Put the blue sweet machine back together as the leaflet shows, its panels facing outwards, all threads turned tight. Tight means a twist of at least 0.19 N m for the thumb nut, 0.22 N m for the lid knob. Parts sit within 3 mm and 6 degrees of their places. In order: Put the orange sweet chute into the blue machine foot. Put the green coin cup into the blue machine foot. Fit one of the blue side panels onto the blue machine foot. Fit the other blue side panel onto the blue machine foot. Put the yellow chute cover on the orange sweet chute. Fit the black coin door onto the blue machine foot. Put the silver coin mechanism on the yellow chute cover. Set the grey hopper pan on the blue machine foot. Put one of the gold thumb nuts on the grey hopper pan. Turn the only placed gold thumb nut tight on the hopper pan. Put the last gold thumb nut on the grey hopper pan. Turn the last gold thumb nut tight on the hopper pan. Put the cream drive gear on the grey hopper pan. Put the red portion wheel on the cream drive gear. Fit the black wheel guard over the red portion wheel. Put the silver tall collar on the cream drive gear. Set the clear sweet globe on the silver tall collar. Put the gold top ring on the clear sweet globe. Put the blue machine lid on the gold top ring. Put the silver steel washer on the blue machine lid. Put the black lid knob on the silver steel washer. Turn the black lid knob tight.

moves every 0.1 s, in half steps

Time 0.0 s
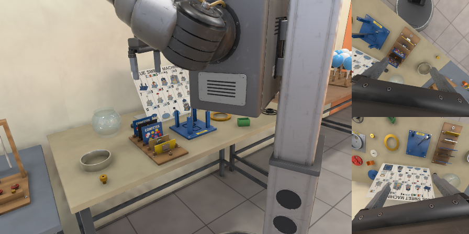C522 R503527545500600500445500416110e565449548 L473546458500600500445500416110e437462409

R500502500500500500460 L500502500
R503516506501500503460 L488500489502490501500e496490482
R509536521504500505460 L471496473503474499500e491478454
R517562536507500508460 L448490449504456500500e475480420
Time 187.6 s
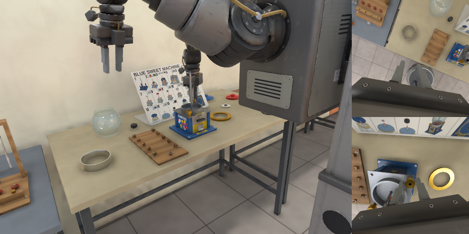C522 R517596532500600500552500585029e572503510 L450534427482598512573505569030e449460360

R500500500500384500500e501498503
R500502500500384500500e501500503
R500502500500386500500e501498503
R500502500500386500500e501502503
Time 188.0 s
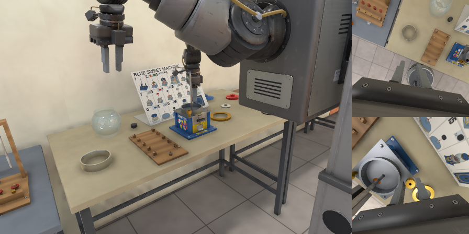C522 R517596532500600500477500597029e572503510 L451534427482598512573505569030e449460360

R500502500500386500500e501502503
R502502501500384500500e502502501
R500502500500384500500
R500500500500410500500
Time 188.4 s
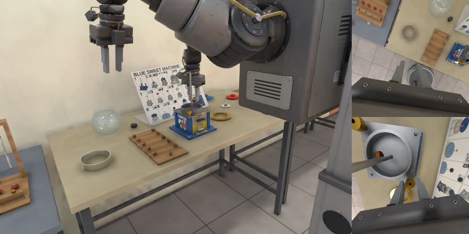C522 R517596532500600500415500553029e572503510 L451534427482598512573505569030e449460360

R501500498500450500500
hold
R500502500500498500500
hold
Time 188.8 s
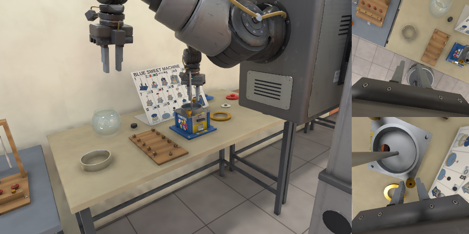C522 R517596532500600500409500541029e572501510 L451534427482598512573505569030e449460360

R500502500
R500502500500500500471
hold
hold
hold
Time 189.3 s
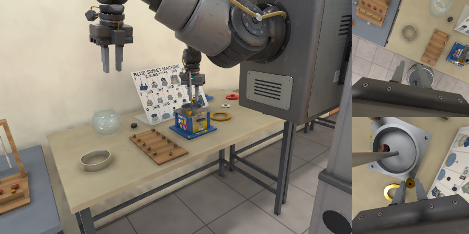C522 R517596532500600500409500541024e572501509 L451534427482598512573505569030e449460360

R502502501500508500500
R502502501500544500500
R500502500500584500500
R500502500500608500500
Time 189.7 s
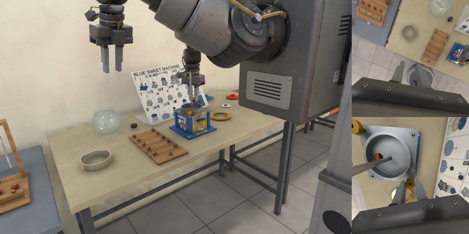C522 R517596532500600500430500571024e572503510 L450534427482598512573505569030e449460360

R500502500500614500500
R500502500500616500500
R500502500500614500500
R502502501500614500500
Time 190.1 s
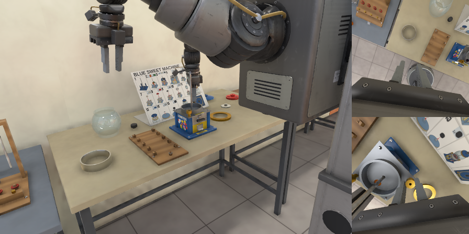C522 R517596532500600500501500600024e572508510 L450534427482598512573505569030e449460360

R502502501499614502500e503510506
R502502501500614500500
R500502500500614500500e502498501
R500502500500616500500e502498501 Le501506498
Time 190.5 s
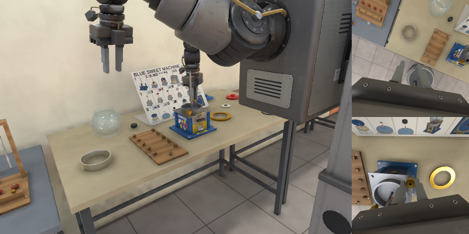C522 R517596532500600500571500571024e572510510 L451534427482598512573505569030e449460360

R500502500500614500500e501494503
R500502500500616500500e497496501
R501502498500616500500
R500502500500616500500e500500500
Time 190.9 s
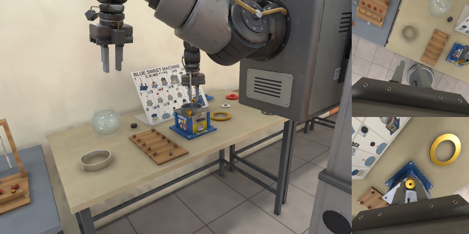C522 R517596532500600500600500500023e572509510 L450534427482598512573505569030e449460360

R500502500500614500500e500496500
R500502500500614500500
R500502500500616500500e500498500
R500502500500614500500
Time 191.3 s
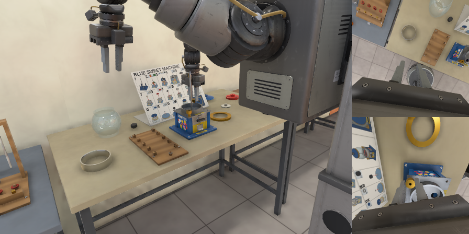C522 R517596532500600500571500430023e572510510 L451534427482598512573505569030e449460360

R500502500500614500500e497496501
R500502500500616500500e500496500
R500502500500614500500
R500502500500616500500e500504500
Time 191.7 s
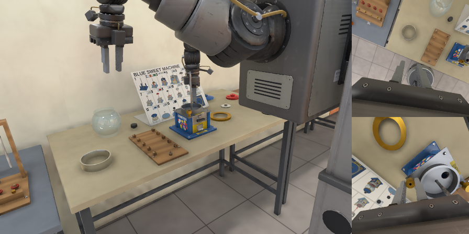C522 R517596532500600500501500400023e572509510 L451534427482598512573505569030e449460360

R500502500500616500500e500500500
R500502500500616500500e500492500
R500502500500614500500
R500502500500614500500e500502500
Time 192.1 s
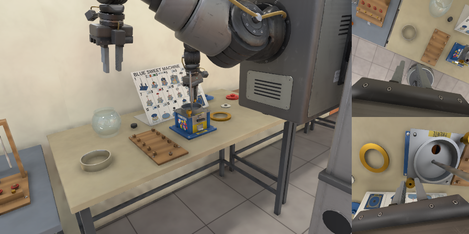C522 R517596532500600500430500428023e572509510 L451534427482598512573505569030e449460360

R500502500500608500500
R500502500500572500500
R500500500500532500500
hold
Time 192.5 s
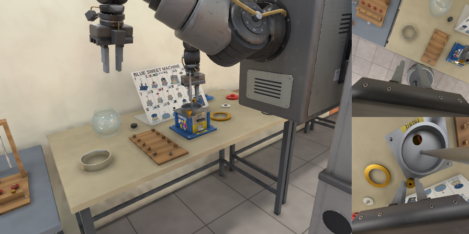C522 R517596532500600500407500463023e572511510 L451534427482598512573505569030e449460360

hold
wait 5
R500500500500500500510
R500500500500500500506
hold
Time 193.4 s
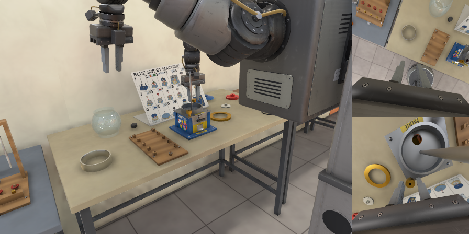C522 R517596532500600500407500463033e572511510 L451534427482598512573505569030e449460360

hold
R502502501500476500500
R502502501500436500500
R502500501500402500500
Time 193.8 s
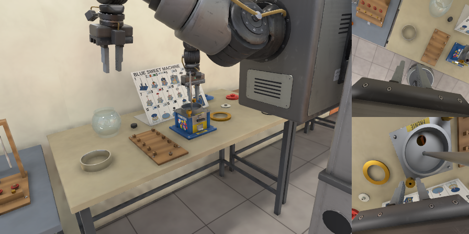C522 R517596532500600500415500447029e572510510 L450534427482598512573505569030e449460360

R501500498500388500500
R501502498500384500500
R501502498500384500500
R500502500500386500500
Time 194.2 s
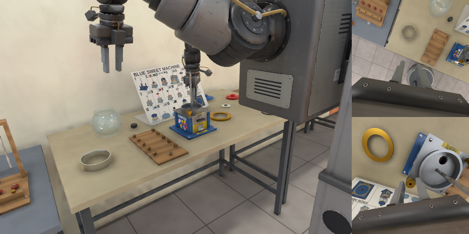C522 R517596531500600500477500403029e572506510 L451534427482598512573505569030e449460360

R500500500500386500500
R500502500500384500500e500488500
R500500500500386500500
R500502500500386500500e501502503
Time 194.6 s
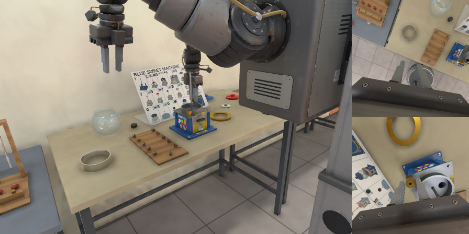C522 R517596532500600500552500415029e572503510 L451534427482598512573505569030e449460360

R500502500500386500500
R502504501500386500500e500504500
R502502501500384500500e500498500
R500500500500386500500e501502503
